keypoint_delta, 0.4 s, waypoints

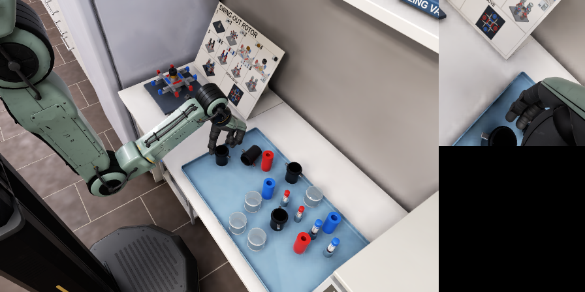R -4 853 672, -22 96 -20, 71 30 64, 66, tips 19 14 149, 31 98 150, 8 99 150, -13 49 79. Base. Camera 949, -1 79 62, 100 2 0

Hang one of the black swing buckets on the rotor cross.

R499526500505502502498499497t500500500i500500500m500500500r500500500 B500500500
